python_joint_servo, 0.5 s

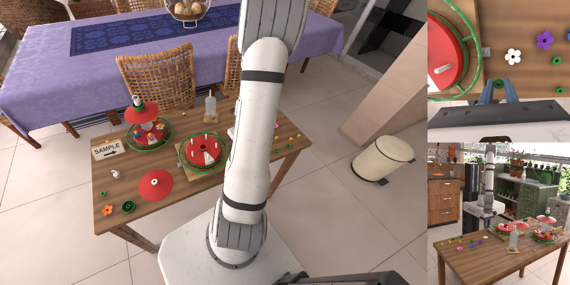R joints 39 27 131 0 21 -35, 361 -246 72, 0 -1 -100, -6 -100 1, 22. Torso joints 476. Base. Head -31 52. Camera -12 112 740, 53 -32 -79, -51 -86 0
arm.servo_j([0.683, 0.471, 2.290, -0.008, 0.372, -0.614])
arm.gripper.move(0.022)
torso.move(0.476)
base.move(0.000, 0.000, 0.000)
head.move(-0.540, 0.906)

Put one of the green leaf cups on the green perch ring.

arm.servo_j([0.454, 0.336, 2.281, 0.000, 0.525, -0.349])
arm.gripper.move(0.000)
head.move(-0.538, 0.907)
